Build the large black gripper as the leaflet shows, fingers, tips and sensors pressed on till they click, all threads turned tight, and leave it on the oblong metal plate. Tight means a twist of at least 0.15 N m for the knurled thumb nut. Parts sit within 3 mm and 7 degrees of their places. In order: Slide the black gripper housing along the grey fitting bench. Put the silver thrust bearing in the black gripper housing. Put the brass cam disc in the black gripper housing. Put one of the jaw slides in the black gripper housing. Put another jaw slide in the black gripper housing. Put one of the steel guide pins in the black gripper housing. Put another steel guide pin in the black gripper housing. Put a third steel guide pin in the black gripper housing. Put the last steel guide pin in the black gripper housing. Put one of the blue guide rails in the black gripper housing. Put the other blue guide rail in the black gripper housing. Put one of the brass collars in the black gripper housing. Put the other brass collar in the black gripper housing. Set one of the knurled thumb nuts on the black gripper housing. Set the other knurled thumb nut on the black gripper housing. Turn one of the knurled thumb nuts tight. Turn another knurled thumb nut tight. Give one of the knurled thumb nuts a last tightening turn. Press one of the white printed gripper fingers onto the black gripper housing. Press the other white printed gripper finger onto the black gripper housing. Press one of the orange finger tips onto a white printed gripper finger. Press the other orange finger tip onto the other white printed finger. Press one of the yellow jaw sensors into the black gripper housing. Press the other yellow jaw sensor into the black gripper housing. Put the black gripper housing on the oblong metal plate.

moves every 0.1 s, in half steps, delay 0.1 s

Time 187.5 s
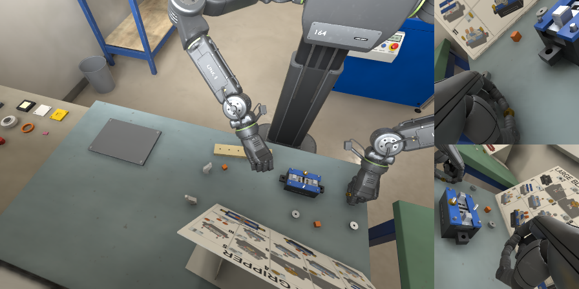C557 R531650328514597482545478413000t515534590i517543591m506536558r491535551l482534547e478572407 L600671313500600500534500594003t514473590i515451591m506463556r492466550l482467546e670584337

L500490502500498500500r500499498l500499499
L500480502500496500500
L496466502502492500500t500496498i501505498l500499499
L488456501502488500500e487474493
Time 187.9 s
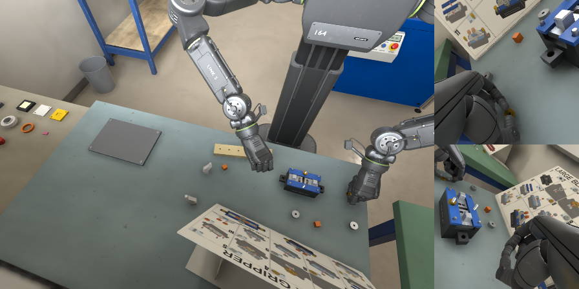C557 R531650328514597482545478413000t515534590i517543591m506536558r491535551l482534547e478572407 L600668313500600501532499595003t514473590i515451592m506463554r492465549l482466545e671582337

L472446502504486498500e471470488
L454440506504484498500e457470485
L426440506504484498500e428474482
L400444508504484500500e406480481
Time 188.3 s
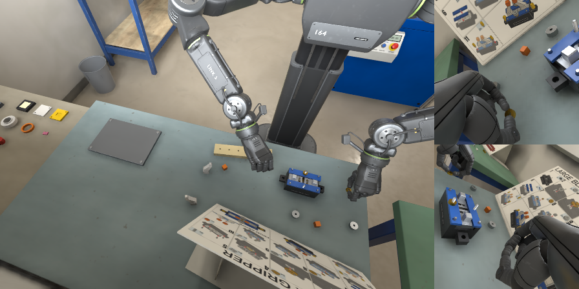C557 R531650328513597482545478413000t515534590i517543591m506536558r491535551l482534547e478572407 L593659313501600503523497597003t514473590i515452592m506463554r492465549l482466544e664577335

L382456509504486500500e386490485
L377468512504486500500e375498492
L387484511504486500500
L405494512504484500500e394504506
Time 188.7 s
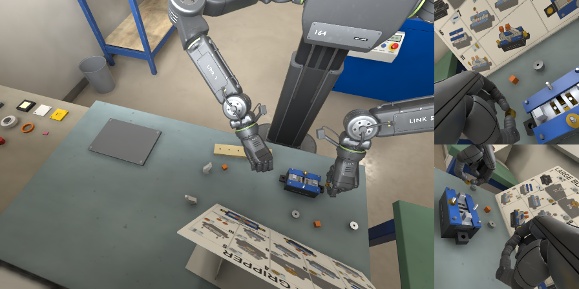C557 R531650328514597482545478413000t515534590i517543591m506536558r491535551l482534547e478572407 L573653314501600506514494599003t514473590i515452591m506463554r492465549l482466544e645576333

L430504508502484500500e408498509
L452508506502486500500e431496509
L474508504e460504507
Le484506503
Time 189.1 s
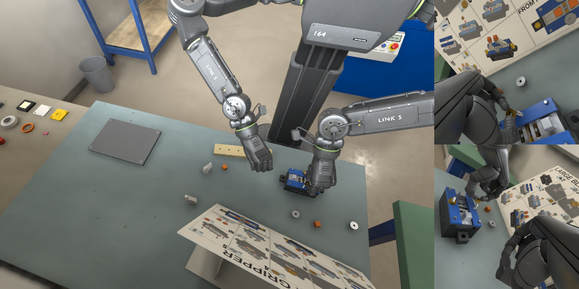C557 R531650328514597482545478413000t515534590i517543591m506536558r491535551l482534547e478572407 L562654315502600507506492600003t514473590i515452592m506463554r492465549l482466544e633576334

hold
L502500500
hold
hold
